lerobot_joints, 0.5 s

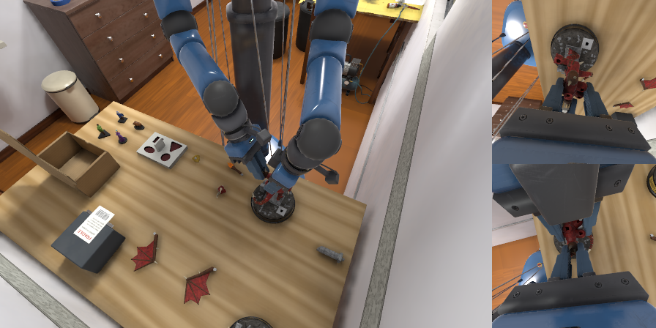R joints -23 -3 98 14 -69 145, 457 2 143, 30 38 -87, 83 -56 4, 15. L joints -15 17 75 19 -97 -105, 486 36 141, -17 -28 -94, 85 -52 0, 40. Torso joints 830. Base. Camera 801 -22 687, -56 -2 -83, 2 100 -4
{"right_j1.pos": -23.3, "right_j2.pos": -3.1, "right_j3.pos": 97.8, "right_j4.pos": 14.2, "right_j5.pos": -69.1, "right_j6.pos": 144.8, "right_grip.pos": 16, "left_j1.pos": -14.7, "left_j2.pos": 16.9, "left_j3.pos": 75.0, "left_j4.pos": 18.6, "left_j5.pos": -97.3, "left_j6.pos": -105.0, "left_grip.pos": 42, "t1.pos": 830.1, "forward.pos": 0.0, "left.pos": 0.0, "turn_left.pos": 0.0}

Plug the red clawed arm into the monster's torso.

{"right_j1.pos": -23.4, "right_j2.pos": -3.1, "right_j3.pos": 97.9, "right_j4.pos": 14.2, "right_j5.pos": -69.2, "right_j6.pos": 144.8, "right_grip.pos": 36, "left_j1.pos": -14.7, "left_j2.pos": 16.9, "left_j3.pos": 74.9, "left_j4.pos": 18.6, "left_j5.pos": -97.2, "left_j6.pos": -105.1, "left_grip.pos": 64, "t1.pos": 830.1, "forward.pos": 0.0, "left.pos": -0.2, "turn_left.pos": 0.0}
